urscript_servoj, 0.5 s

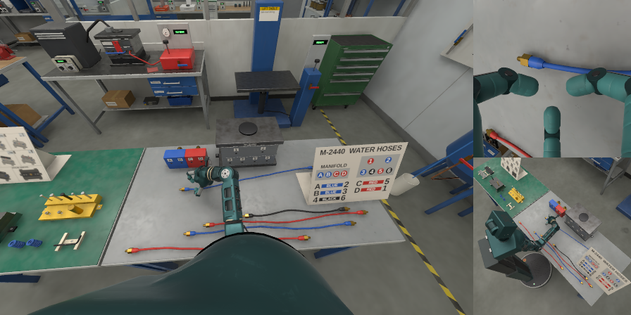R joints -19 14 91 63 -71 125, 441 303 60, -5 53 -85, -25 -83 -50, 32, tips 0 -24 136, 21 12 136, -21 12 136. Torso joints 728. Base. Camera 104 17 767, 61 14 -78, 22 -98 0
servoj([-0.3333, 0.2359, 1.5896, 1.1048, -1.2400, 2.1748])
rq_move(199)
set_thumb([0.000, -0.024, 0.136])
set_index([0.021, 0.012, 0.136])
set_middle([-0.021, 0.012, 0.136])
set_torso([0.728])
set_base([0.000, 0.000, 0.0000])

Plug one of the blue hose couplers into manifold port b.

servoj([-0.3458, 0.4047, 1.2374, 1.3643, -1.4819, 1.6738])
set_thumb([0.000, -0.025, 0.136])
set_base([0.000, 0.000, -0.0002])
